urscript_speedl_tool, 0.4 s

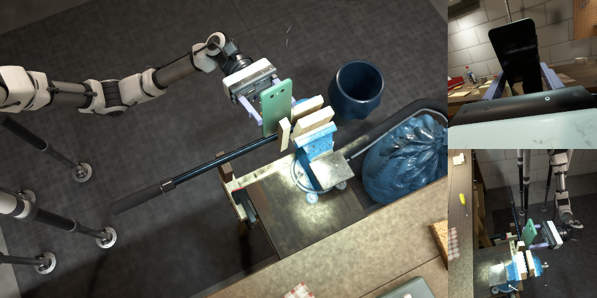R 104 745 330, 49 -27 -83, -86 -1 -50, 70. Camera 955, 0 95 31, 100 0 0

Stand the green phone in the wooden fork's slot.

speedl(in_tool([0.000, 0.000, 0.000, 0.00, 0.00, 0.00]), a=5)
rq_move(51)
